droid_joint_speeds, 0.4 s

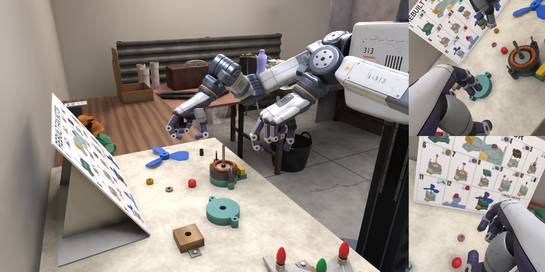R joints 60 24 -48 88 30 -83 65, 693 -117 145, 13 25 -96, 95 -31 5, 21, tips 16 21 107, 17 70 107, 6 43 74, -10 40 65, -21 39 59. L joints 79 34 -76 115 54 -81 59, 528 46 162, 0 0 -100, -94 34 0, 50, tips 15 -14 124, 24 -80 125, 6 -80 125, -10 -40 66, -21 -40 59. Torso joints 667. Base. Camera 942 578 462, -36 -85 -38, -92 40 -2

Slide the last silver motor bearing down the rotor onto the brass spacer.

[0.02, -0.27, 0.03, -0.49, -0.34, 0.02, 0.50, 0.81, 0.000, 0.006, 0.001, 0.000, 0.000, 0.002, -0.003, 0.000, -0.001, 0.000, -0.002, -0.003, 0.000, 0.000, 0.005, 0.00, 0.00, 0.00, 0.00, 0.00, 0.00, 0.00, 0.48, 0.000, 0.000, 0.000, 0.000, 0.000, 0.000, 0.000, 0.000, 0.000, 0.000, 0.000, 0.000, 0.000, 0.000, 0.000, 0.000, 0.000, 0.000, 0.000]
